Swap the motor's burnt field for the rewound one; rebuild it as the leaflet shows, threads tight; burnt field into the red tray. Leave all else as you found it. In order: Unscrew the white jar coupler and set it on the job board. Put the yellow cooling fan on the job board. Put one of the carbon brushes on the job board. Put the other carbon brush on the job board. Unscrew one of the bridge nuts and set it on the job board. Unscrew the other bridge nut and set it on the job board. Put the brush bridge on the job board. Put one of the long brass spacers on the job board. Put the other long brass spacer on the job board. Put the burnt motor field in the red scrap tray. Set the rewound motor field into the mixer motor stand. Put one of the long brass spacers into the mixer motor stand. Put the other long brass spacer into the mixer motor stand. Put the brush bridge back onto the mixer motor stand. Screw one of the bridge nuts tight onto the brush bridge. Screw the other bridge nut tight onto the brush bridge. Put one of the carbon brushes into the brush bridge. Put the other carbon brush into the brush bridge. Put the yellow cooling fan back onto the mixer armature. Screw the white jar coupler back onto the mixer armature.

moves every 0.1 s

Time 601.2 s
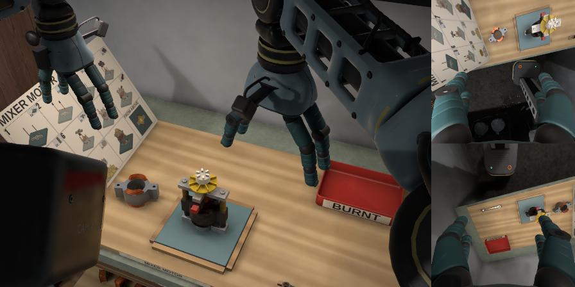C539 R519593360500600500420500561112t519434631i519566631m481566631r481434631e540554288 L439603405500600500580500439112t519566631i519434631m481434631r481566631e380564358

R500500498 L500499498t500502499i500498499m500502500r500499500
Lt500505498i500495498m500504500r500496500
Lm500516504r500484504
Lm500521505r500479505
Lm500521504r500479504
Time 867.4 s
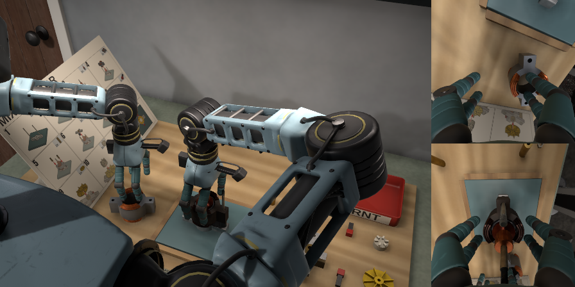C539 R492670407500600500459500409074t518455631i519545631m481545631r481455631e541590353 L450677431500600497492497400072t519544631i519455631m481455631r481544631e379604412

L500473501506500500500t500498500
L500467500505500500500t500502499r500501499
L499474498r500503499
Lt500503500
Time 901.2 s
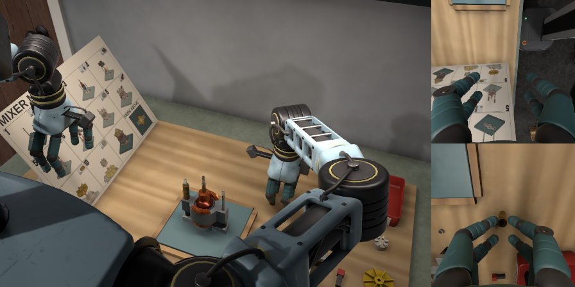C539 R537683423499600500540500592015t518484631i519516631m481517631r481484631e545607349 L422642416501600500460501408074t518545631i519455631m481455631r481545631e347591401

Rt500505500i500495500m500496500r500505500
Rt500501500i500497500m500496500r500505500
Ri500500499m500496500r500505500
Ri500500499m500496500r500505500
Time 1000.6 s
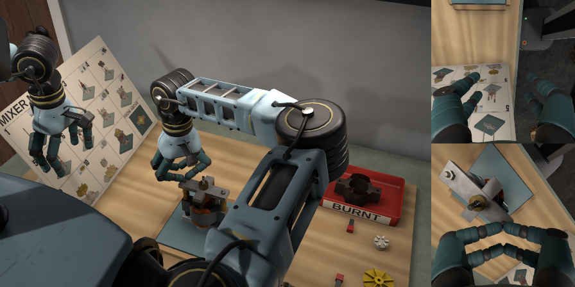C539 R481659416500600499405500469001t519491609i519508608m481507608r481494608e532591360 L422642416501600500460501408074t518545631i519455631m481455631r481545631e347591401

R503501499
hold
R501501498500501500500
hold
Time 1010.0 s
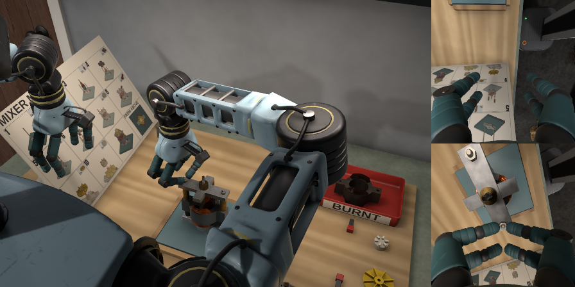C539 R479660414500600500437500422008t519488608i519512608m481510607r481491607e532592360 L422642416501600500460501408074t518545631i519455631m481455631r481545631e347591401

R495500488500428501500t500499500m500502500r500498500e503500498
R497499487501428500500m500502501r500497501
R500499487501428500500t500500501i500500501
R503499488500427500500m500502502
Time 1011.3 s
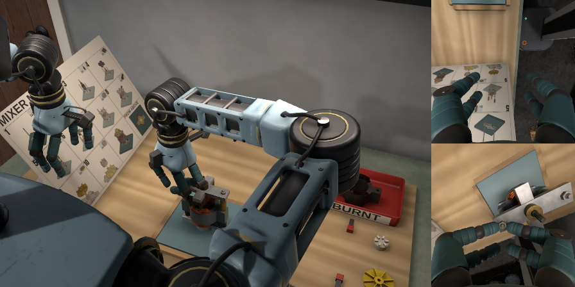C539 R479660408500600500565500424006t519489609i519511609m481511609r481489609e536593358 L422642416501600500460501408074t518545631i519455631m481455631r481545631e347591401

Rt500505500i500495500m500495500
Rt500499500i500501500m500495500r500505501
Rt500501499i500499499m500499500r500501500
Rt500503497i500495496m500497497r500503497
R499500501500512500500
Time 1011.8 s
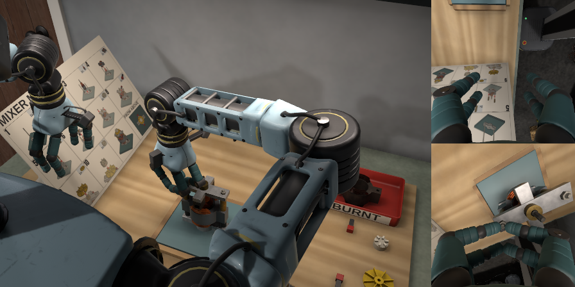C539 R479659408500600500565500424004t519490609i519510609m481507610r481493609e536593358 L422642416501600500460501408074t518545631i519455631m481455631r481545631e347591401

R498500504500535500500
R497501507500555500500t500502499i500497499
R498501509500567500500t500503499i500496498m500497498
R500501510500571500500r500503498e492497505
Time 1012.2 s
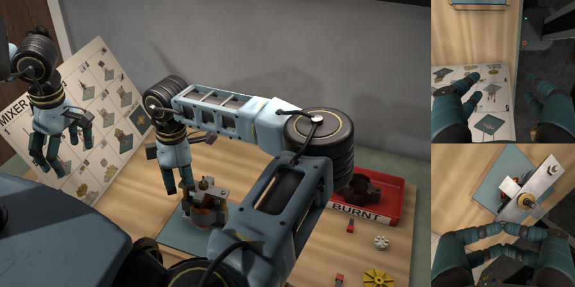C539 R478659410500600500528500404001t519491608i519508608m481506608r481493607e534593359 L422642416501600500460501408074t518545631i519455631m481455631r481545631e347591401

R502501510500572500500t500504498i500495497m500496497e493496504
R504501510501572500500i500494497r500504497e494495503
R507501509501572500500m500495497r500505497
R509501507501573500500t500505497i500493496m500495496r500505496
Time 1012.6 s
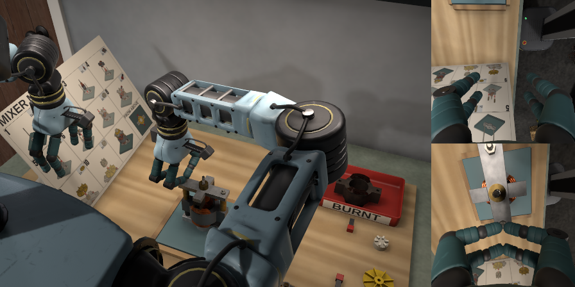C539 R478659414501600500448500415001t519491608i519508608m481506607r481494607e532591360 L422642416501600500460501408074t518545631i519455631m481455631r481545631e347591401

R510501505500573501500
R509501503500560501500i500492495m500494496r500506496
R506501501500537500500t500506496i500491494m500493495r500507495
R503501499500517500500
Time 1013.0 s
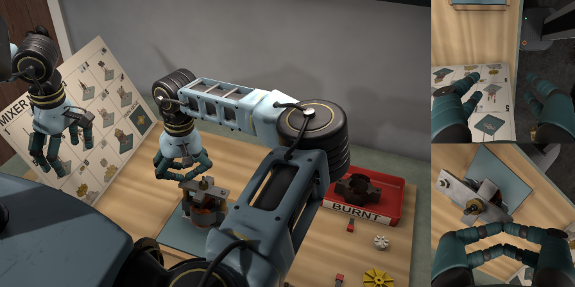C539 R481659416500600500402500479001t519492608i519508608m481505607r481494607e532591360 L422642416501600500460501408074t518545631i519455631m481455631r481545631e347591401

Ri500490493m500492494r500508494
hold
hold
Rt500505497i500492495m500494496r500506496
R500501498501495500500t500502499i500497499m500498499r500502499
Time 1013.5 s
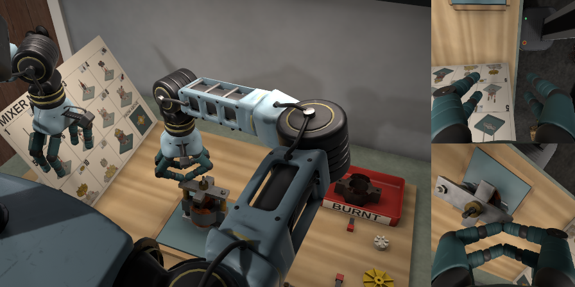C539 R481659416500600499401500484001t519491608i519508608m481505607r481494607e532591360 L422642416501600500460501408074t518545631i519455631m481455631r481545631e347591401

R497501497501476500500t500499500i500501500m500501500r500499500
R493501495500454500500t500496500i500504500m500503500r500497500
R492501493500437500500m500503499r500497499
R492501492500430500500
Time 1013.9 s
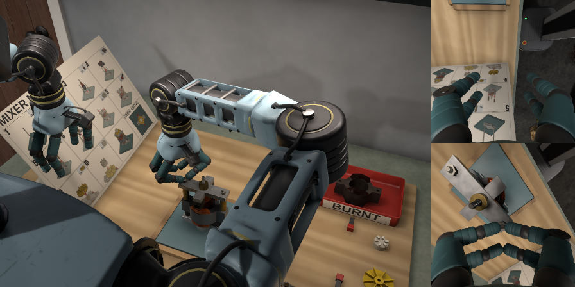C539 R480660415500600500416500445006t519489608i519511608m481508608r481492607e532592360 L422642416501600500460501408074t518545631i519455631m481455631r481545631e347591401

R493500490500428500500t500498500
R495499488500428500500t500499500m500501500r500499500
R498499487500428500500t500501500
R500500487500428500500t500500501m500503501r500498501e506500496
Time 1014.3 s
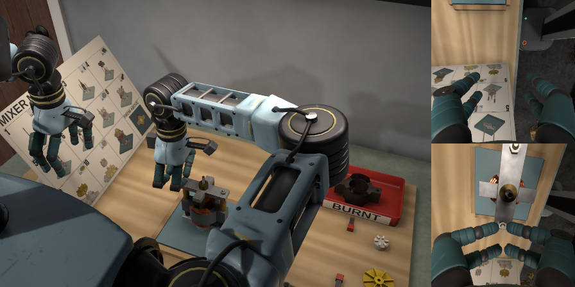C539 R478660412500600500485500401009t519487608i519512608m481509607r481490607e533593360 L422642416501600500460501408074t518545631i519455631m481455631r481545631e347591401

R503500488500428500500i500501501r500497502
R504500489500431501500m500503502
R504499491500451501500
R502499495500473500500
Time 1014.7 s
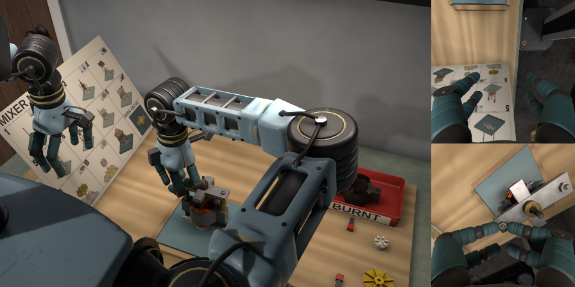C539 R478660409500600500553500415010t519487609i519513609m481512608r481488608e536593358 L422642416501600500460501408074t518545631i519455631m481455631r481545631e347591401

R501499497
hold
hold
hold
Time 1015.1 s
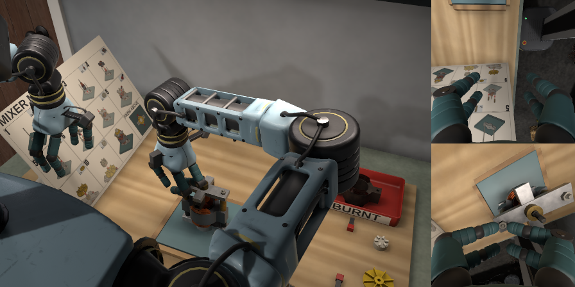C539 R479660408500600500565500424010t519487609i519513609m481512609r481488609e536593358 L422642416501600500460501408074t518545631i519455631m481455631r481545631e347591401

Rt500505500i500495500m500495500r500504501
hold
Rt500505500i500495500m500495500r500505500
Rt500499500i500501500m500495500r500505500
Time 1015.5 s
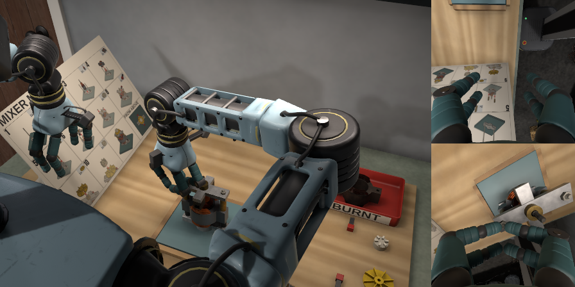C539 R479659408500600500565500424003t519491610i519510610m481508609r481492609e536593358 L422642416501600500460501408074t518545631i519455631m481455631r481545631e347591401

Rt500502499i500498498m500498499r500502499
Rt500503497i500495496m500497497r500503497
R499501501500513500500t500503498i500495497
R498501504500535500500
R497501507500556501500t500502499
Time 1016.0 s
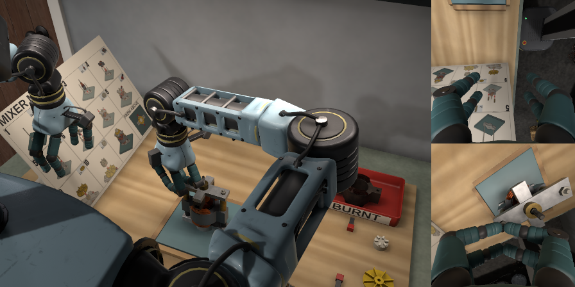C539 R478659408500600500559500419001t519492608i519509608m481506608r481493608e535593359 L422642416501600500460501408074t518545631i519455631m481455631r481545631e347591401

R498501509500567501500
R500501510500572501500
R502501510500573500500e493496504
R504501510500573500500
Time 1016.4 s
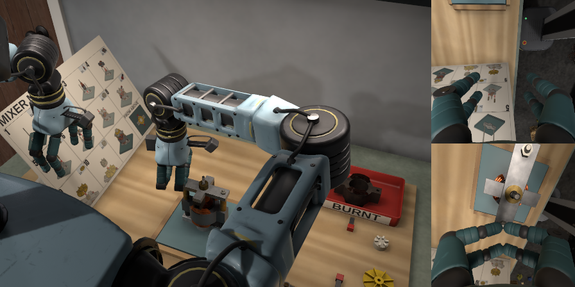C539 R478659412500600500477500403001t519491608i519509608m481506608r481493608e533593360 L422642416501600500460501408074t518545631i519455631m481455631r481545631e347591401

R507501509500573500500
R508501507500573500500
R510501505500573500500
R509501503501561500500
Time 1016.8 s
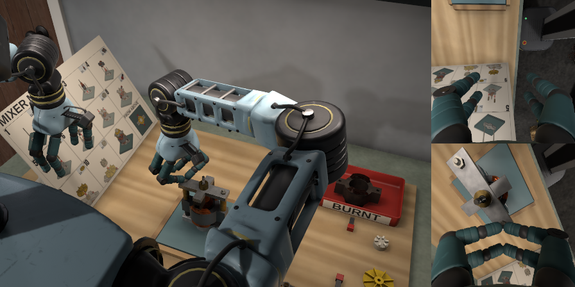C539 R480659415500600499412500452001t519491608i519509608m481506608r481493608e532591360 L422642416501600500460501408074t518545631i519455631m481455631r481545631e347591401

R506501501501538500500
hold
R501501499500506500500
hold
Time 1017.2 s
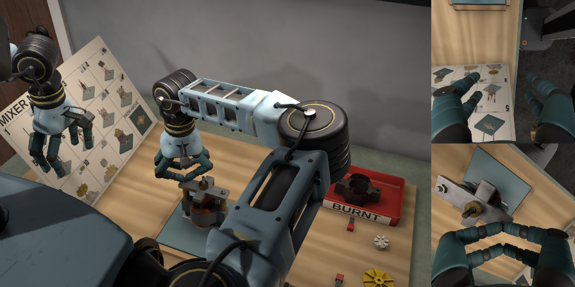C539 R481659416500600500402500483001t519491608i519509608m481506608r481493608e532591360 L422642415501600500460501408074t518545631i519455631m481455631r481545631e347591401

hold
Ri500498499m500498499r500502499
R500501498501496500500t500501500i500499500m500499500r500501500
R497501497501476500500t500499500i500501500m500501500r500499500
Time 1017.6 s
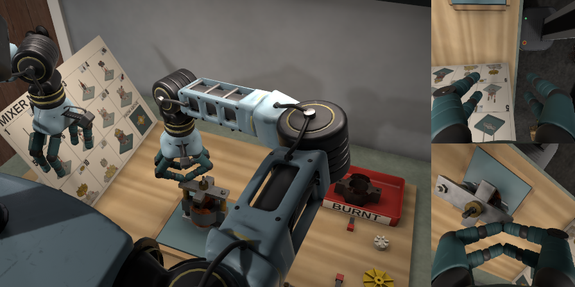C539 R481659416500600500402500481001t519491608i519509608m481506608r481493608e532591360 L422642416501600500460501408074t518545631i519455631m481455631r481545631e347591401

R493501496500454500500t500496500i500503500m500503500r500497500
R492501494500438500500i500504500m500504499r500496499
R492500492500431500500
R493500490500428500500m500502500r500498500
